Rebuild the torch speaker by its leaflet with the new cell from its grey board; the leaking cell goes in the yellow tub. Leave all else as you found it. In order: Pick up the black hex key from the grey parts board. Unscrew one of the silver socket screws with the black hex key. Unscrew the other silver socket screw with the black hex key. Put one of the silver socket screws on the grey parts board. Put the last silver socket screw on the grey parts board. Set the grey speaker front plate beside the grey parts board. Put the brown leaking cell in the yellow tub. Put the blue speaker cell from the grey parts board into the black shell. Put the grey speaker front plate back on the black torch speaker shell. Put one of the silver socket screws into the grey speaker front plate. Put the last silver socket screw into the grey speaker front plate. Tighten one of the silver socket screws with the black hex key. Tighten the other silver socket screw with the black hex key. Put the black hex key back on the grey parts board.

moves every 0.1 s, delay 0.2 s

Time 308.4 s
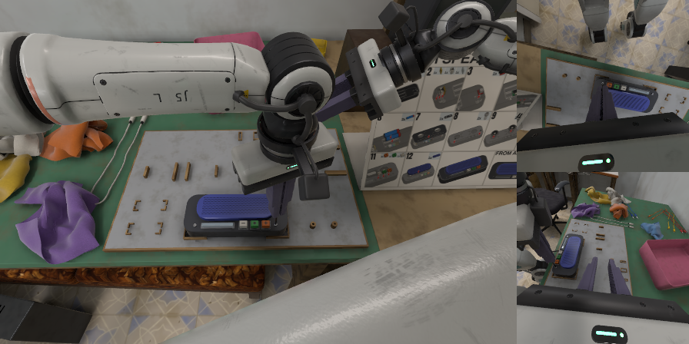C555 R516585343422563504502496600026e625539291 L509604304500600500404500472002e436528284 E479554

L501501500500553500500
L501501500500548500500
L500501500500541500500
L500501500500531500500
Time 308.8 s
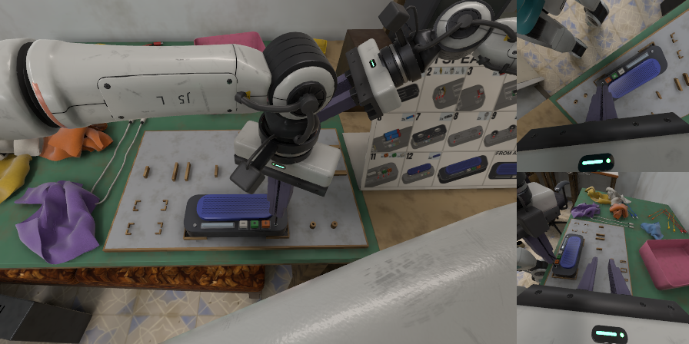C555 R516585343422563504502496600026e625539291 L509604304500600500413500550002e437530284 E479554

L500501500500520500500
L500499500501505500500
L500497500501493500500
L500496500500488500500
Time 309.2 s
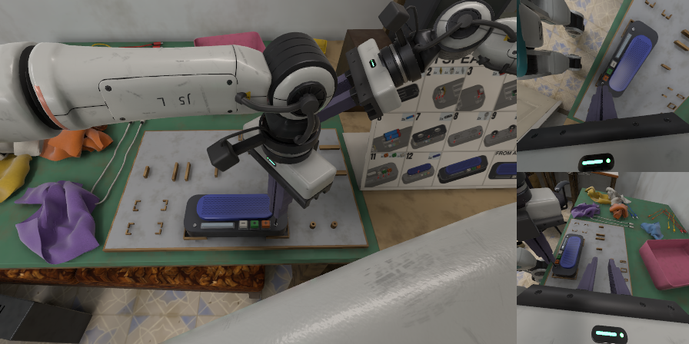C555 R516585343422563504502496600026e625539291 L509604304500600500439500579002e437531284 E479554

L500496501500488500500
L500497500500488500500
L500499500500485500500
L500500500500470500500e501496500
